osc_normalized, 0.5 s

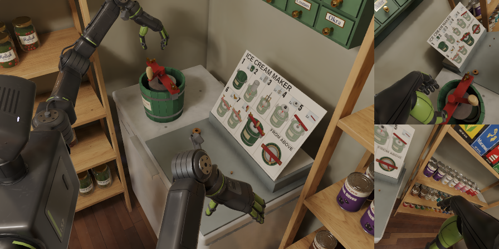R 523 -52 1147, 0 0 -100, 100 0 0, 96, tips 15 -12 123, 21 106 124, 4 106 125, -13 107 122, -28 104 102. L 329 678 1188, 0 -1 -100, -100 0 0, 52, tips 15 -13 124, 21 -81 126, 4 -80 125, -13 -80 122, -28 -83 109. Base. Camera 384 -481 1852, 5 72 -69, 100 -7 0

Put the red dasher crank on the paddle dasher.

done
